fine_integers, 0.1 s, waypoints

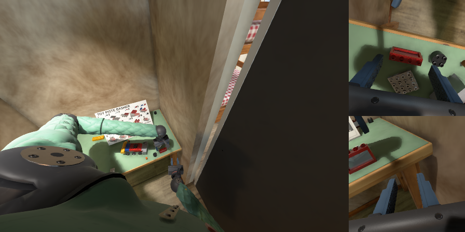R 504 210 -8, 82 47 -33, 48 -88 -5, 35. L 525 329 71, 0 -1 -100, -76 65 0, 79. Base. Head 25 45. Camera 133 40 914, 64 30 -71, 42 -91 0
50415,20972,-767,-22635,-5309,-15850,3455,52481,32918,7093,13136,-28474,58,7950,0,0,0,4365,7855

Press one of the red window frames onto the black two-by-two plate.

50400,20996,-782,-22683,-5307,-15782,3455,52471,32933,7140,13199,-28460,84,7950,-1,-1,-2,4345,7848
